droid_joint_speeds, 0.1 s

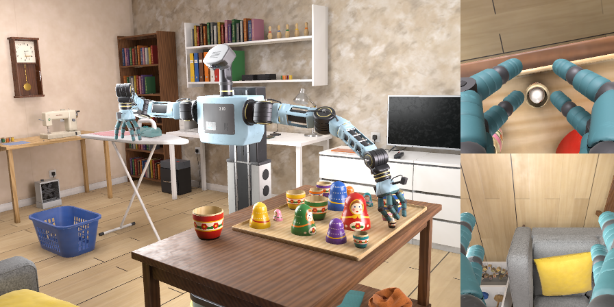R joints 89 78 -67 116 -80 110 130, 391 -337 1065, 0 0 -100, 0 100 0, 112, tips 19 -66 131, 19 66 131, -19 66 131, -19 -66 131. L joints 100 108 -132 47 -77 41 -71, 124 854 815, 8 40 -91, 98 -20 0, 27, tips 19 22 131, 19 -22 131, -19 -21 131, -19 22 131. Torso joints 681. Base. Camera 1738 1426 1339, -76 -63 -17, -64 77 -3

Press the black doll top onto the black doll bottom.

[0.01, 0.00, 0.00, 0.00, 0.00, 0.01, 0.00, 0.00, 0.000, 0.000, 0.000, 0.000, 0.000, 0.000, 0.000, 0.000, 0.000, 0.000, 0.000, 0.000, -0.27, 0.36, 0.89, 0.50, -0.54, 0.37, -0.06, 0.76, 0.000, 0.000, 0.000, 0.000, 0.000, 0.000, 0.000, 0.000, 0.000, 0.000, 0.000, 0.000, -0.003, 0.000, 0.000, 0.00]
